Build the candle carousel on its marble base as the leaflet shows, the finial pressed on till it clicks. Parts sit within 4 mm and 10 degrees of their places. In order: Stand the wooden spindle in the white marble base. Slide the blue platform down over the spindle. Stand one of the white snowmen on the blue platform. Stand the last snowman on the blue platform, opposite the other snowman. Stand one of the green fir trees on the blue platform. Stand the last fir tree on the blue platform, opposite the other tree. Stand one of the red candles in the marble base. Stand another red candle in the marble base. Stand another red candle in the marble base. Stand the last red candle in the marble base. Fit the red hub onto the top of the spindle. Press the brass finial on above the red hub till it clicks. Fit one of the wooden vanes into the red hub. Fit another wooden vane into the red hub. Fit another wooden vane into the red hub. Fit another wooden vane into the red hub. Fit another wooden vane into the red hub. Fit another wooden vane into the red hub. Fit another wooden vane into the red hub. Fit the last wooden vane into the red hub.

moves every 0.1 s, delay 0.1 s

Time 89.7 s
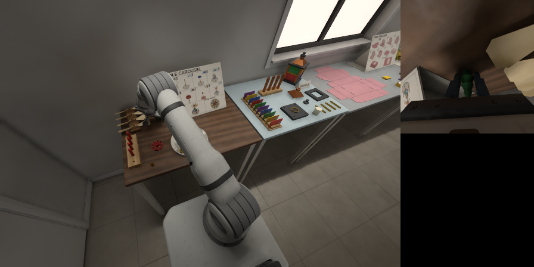C551 R431681430508587548402499518028e470568346

R500482500499497500500
R500474499498492500500
R501463497495486499500
R501450495493480498500
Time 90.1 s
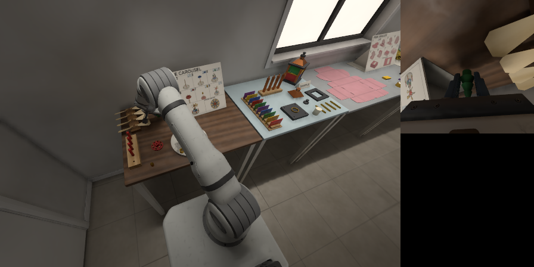C551 R431674430506588548401500512028e472564344

R509447492493476498500
R523456488493473499500
R537468485494472499500
R548479485495472500500
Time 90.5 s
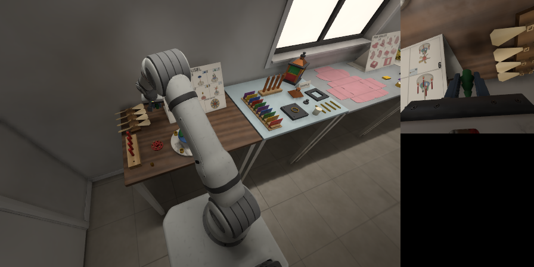C551 R435653427493592539402502478028e483548339

R554486485496473501500
R556489484497473501500
R556489482498473502500
R556489479499473503500
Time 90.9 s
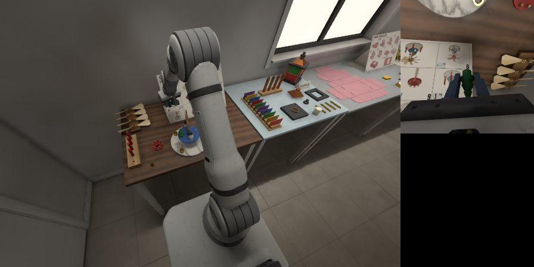C551 R457646420478593529419499441028e500536334

R555490474500472503500
R552494468502472504500
R547500461503472505500
R538508455504471506500
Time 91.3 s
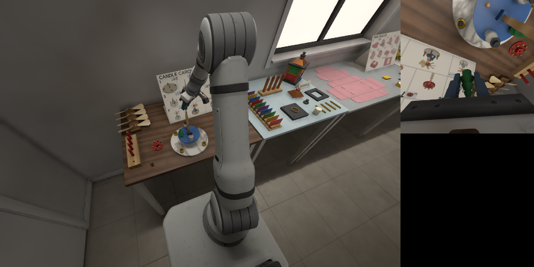C551 R481642410464591518449496414028e515529328

R526516453504474506500
R512523457503482505500
R503525466502490503500
R499522478
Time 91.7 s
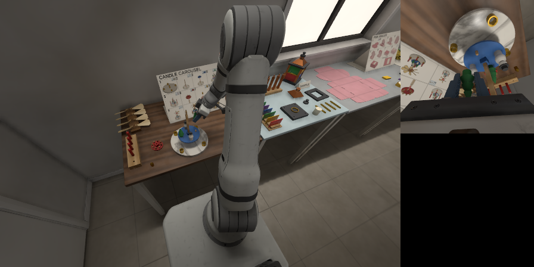C551 R493648391451587508482499402028e524527325

R499516488
R499508495
R500502499
hold
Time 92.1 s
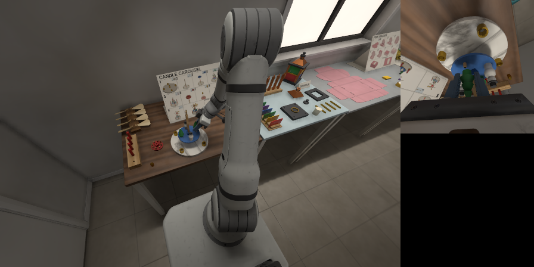C551 R493655384450586507485500401028e524528326

hold
R500504502500499499500
R500508504500499498500
R500508503
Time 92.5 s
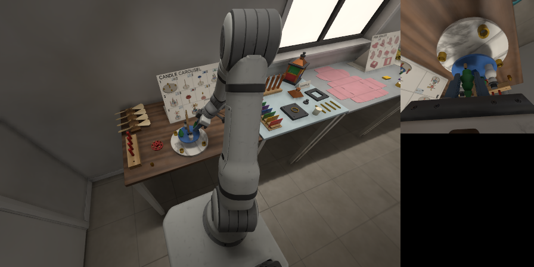C551 R493656385451587507486500401028e524528327

R500506500
R500505499
R500505500
R500507500
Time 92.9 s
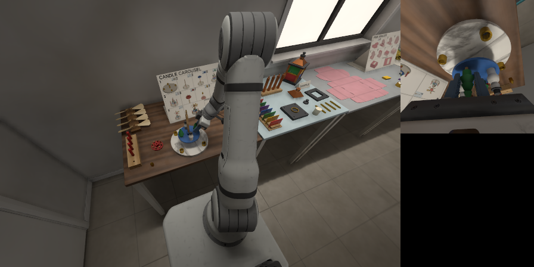C551 R493659385452587507486500401028e523530330

R501508500
hold
R500502500
hold
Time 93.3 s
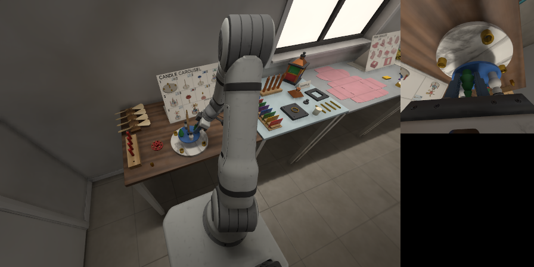C551 R494661385452587507486500401028e523531332

hold
hold
R500499500500500500514
hold
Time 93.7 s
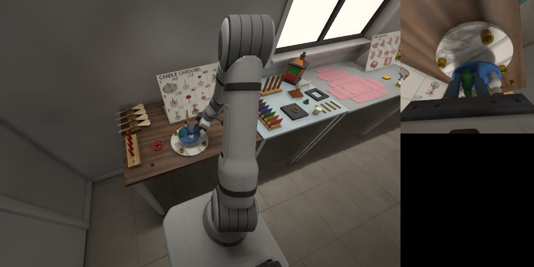C551 R494661385452587507486500401028e523531332

hold
hold
R500497500
R500484500
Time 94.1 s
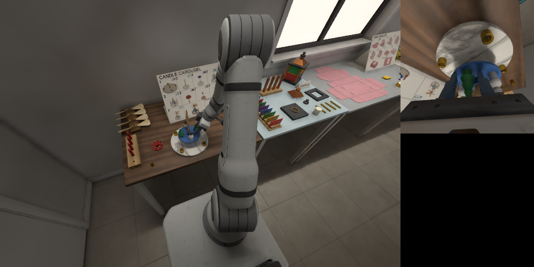C551 R493661385452587507486500401042e523531332

R501467499500501499500
R503453498498504497500
R505446498496507496500
R507445499495508495500
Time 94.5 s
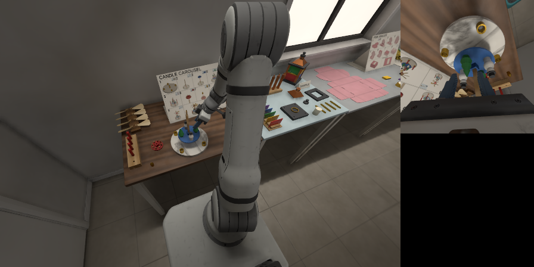C551 R494646385454589507482499402042e523525322

R507446499494508494500
R502454498495508494500
R495463497496507495500
R484474497496506496500
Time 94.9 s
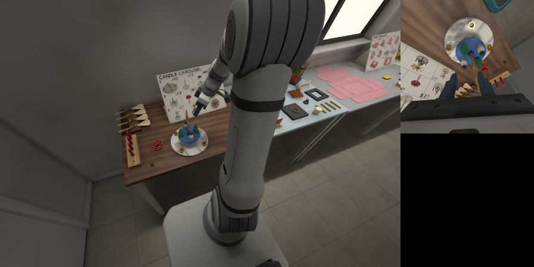C551 R496624384462592506470494405042e523518305

R477482498497506497500
R471491498497506497500
R467496498497505497500
R459503498497506496500
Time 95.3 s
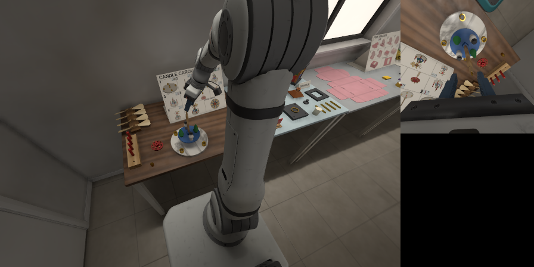C551 R485617383468595505461491408042e520517300

R451507498497508495500
R445512498497509495500
R443516498497509495500
R443519498497509495500
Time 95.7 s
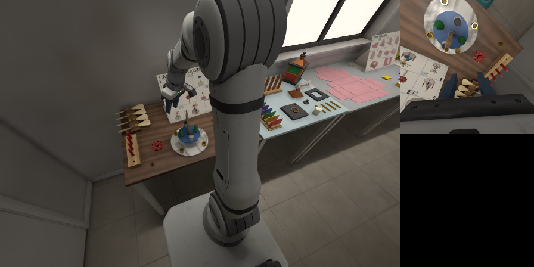C551 R463621382476597503450490414042e513519305

R443521499498509495500
R443523499498509495500
R444525499498509495500
R445527500498509495500
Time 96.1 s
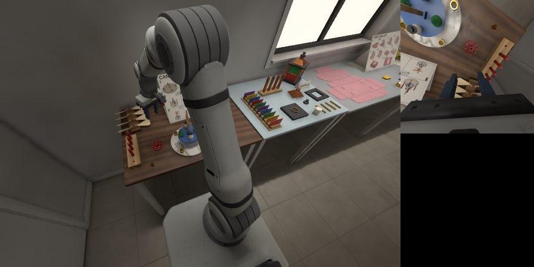C551 R439631381485599502438492422042e498525314

R446529500498509496500
R448530500498509495500
R450531500499509495500
R455530500499508495500
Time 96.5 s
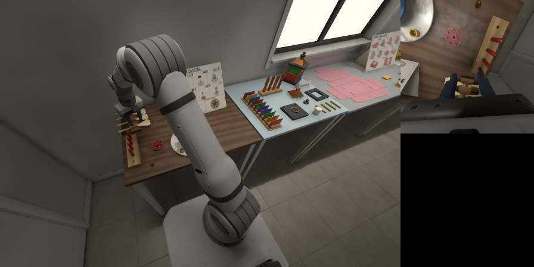C551 R415643381493600500428496431042e479537322

R462527500499507496500
R473522500500506497500
R482516500500504498500
R492508500
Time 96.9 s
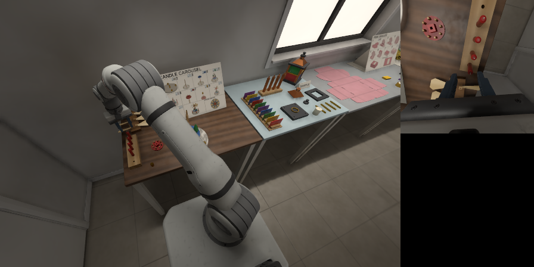C551 R401655380500600500421500439042e465552327

hold
hold
hold
R499511499500500501488
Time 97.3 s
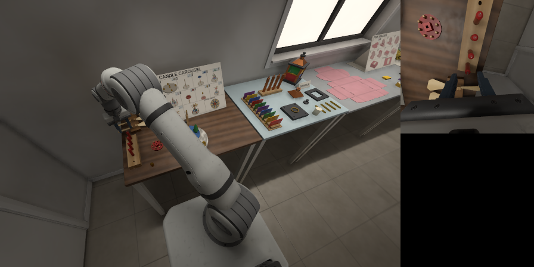C551 R399656380500600500421500439042e463554327

R499521498
R499522499
R500518500
R501514500
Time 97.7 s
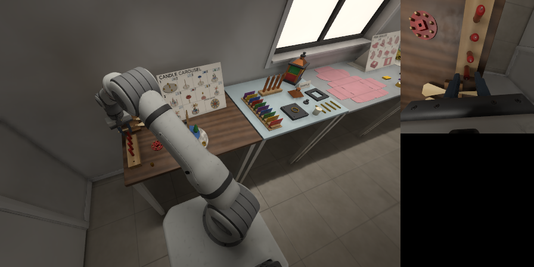C551 R399663380499600500421499439030e462557328

R500511500
R500506499
hold
hold
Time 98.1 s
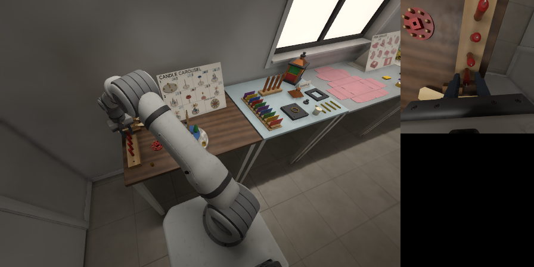C551 R399667380499600500421499439030e460559329

hold
R500500500500501500479
hold
hold
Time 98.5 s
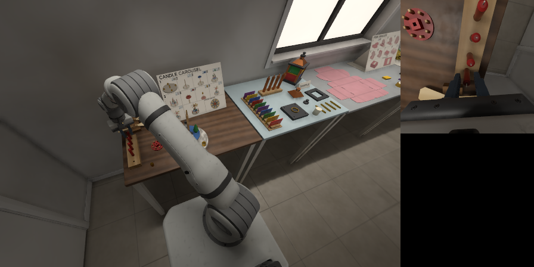C551 R399667380499600500420499440023e460559329

hold
R500500500500499500494
hold
R500498500
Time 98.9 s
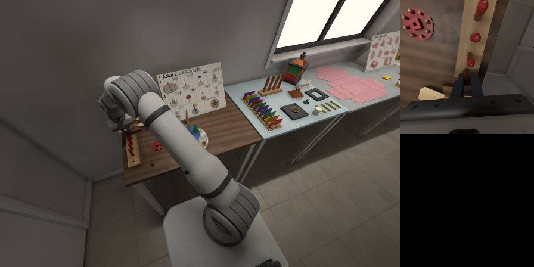C551 R399667380499600500421499439013e460559329

R500491500
R500482500
R500478500
R503477500
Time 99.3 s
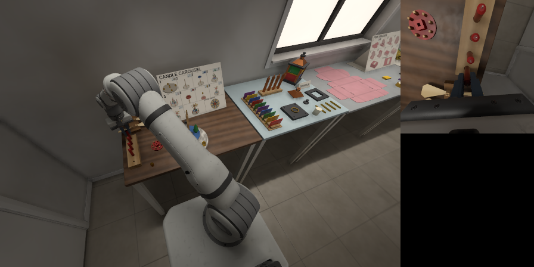C551 R399662380499600500421499439013e461557329

R517476503500501500500
R534476506
R550482508
R558492509
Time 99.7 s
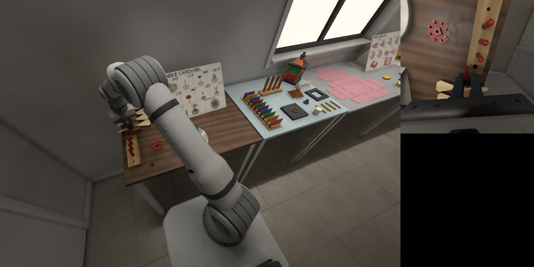C551 R409653382499600500420499440013e468549327

R561500510500501500500
R561504510
R561506509
R560506509
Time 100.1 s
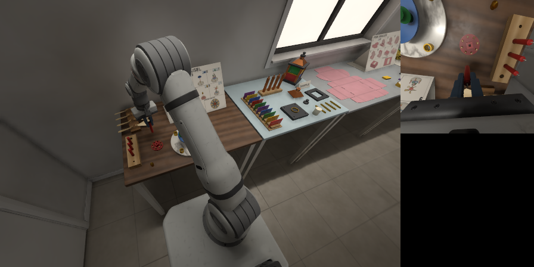C551 R435653386498600500419498441013e482540327

R555504509
R548503508
R537502506500501499500
R525501504
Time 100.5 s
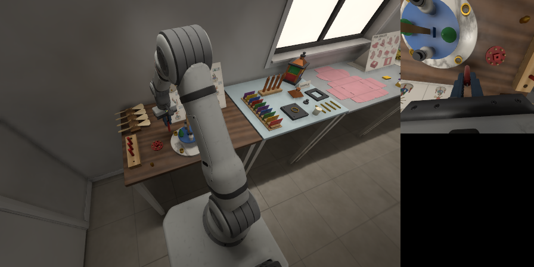C551 R458655390498600500419499441013e493535329

R513500502
hold
R500500500
hold
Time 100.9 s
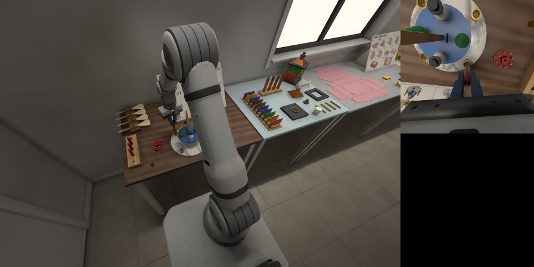C551 R463655391499600500419499441013e496534329

R500501500
R501505498
R502510497
R502510498
R501507499
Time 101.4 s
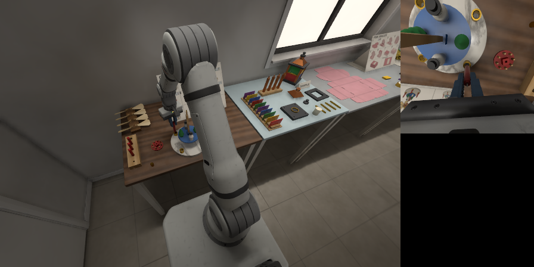C551 R463657390499600500419499441013e496535330

R500506499
R500508500
R499510500
R499510500
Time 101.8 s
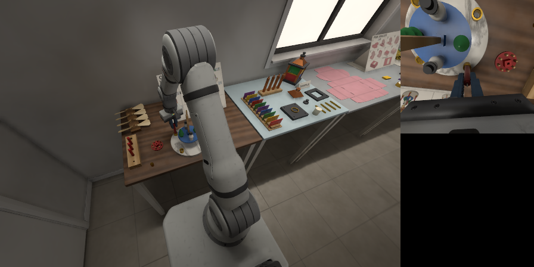C551 R463661390499600500419499441013e495536332

R500506500
hold
hold
hold
